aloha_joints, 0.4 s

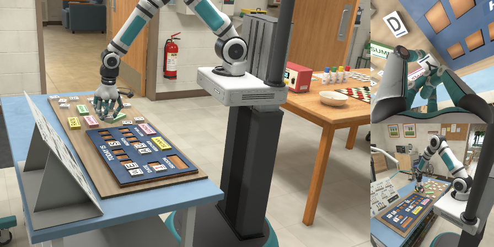R joints 6 37 108 -8 30 -8, 582 -68 79, 7 -7 -100, 99 15 5, 35, tips 0 -37 146, -20 7 93, 11 17 148, -11 17 148, 13 4 122. Torso joints 698. Base. Camera 806 1489 684, -33 -87 -37, -94 33 7
[0.098, 0.651, 1.889, -0.133, 0.531, -0.131, 0.22, 0.000, -0.037, 0.146, -0.020, 0.007, 0.093, 0.011, 0.017, 0.148, -0.011, 0.017, 0.148, 0.013, 0.004, 0.122, 0.698, 0.000, 0.000, 0.000]

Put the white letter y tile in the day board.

[-0.021, 0.701, 1.824, -0.152, 0.537, 0.005, 0.13, 0.000, -0.027, 0.143, -0.020, 0.007, 0.093, 0.009, 0.009, 0.145, -0.009, 0.010, 0.145, 0.014, 0.005, 0.121, 0.698, 0.000, 0.000, 0.000]
